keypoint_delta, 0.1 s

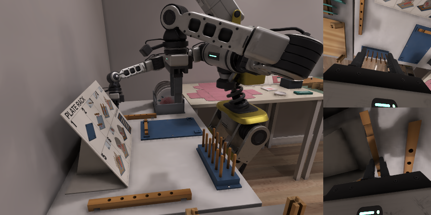R -248 393 923, 5 94 -33, -15 34 93, 15. L 38 165 541, 1 100 0, -10 0 99, 59. Base. Camera 447, -1 35 94, 100 3 0

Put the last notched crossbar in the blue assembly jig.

R532463513504505518506495490 L500500500 B500500500
